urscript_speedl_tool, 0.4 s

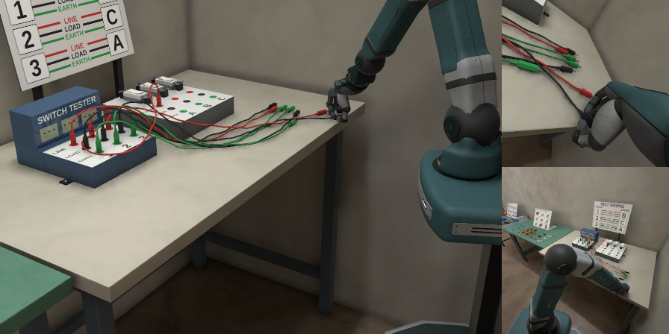R 241 672 1732, -5 100 -1, -36 -1 93, 8, tips 17 29 106, 18 61 107, 6 44 74. Base. Camera 667, 0 43 90, 100 1 0

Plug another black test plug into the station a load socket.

speedl(in_tool([-0.001, -0.002, 0.001, 0.00, 0.00, 0.00]), a=5)
rq_move(252)
set_thumb([0.000, 0.006, -0.001])
set_index([0.000, -0.008, 0.000])
set_middle([0.000, 0.000, 0.000])
set_base([0.000, 0.000, 0.000])
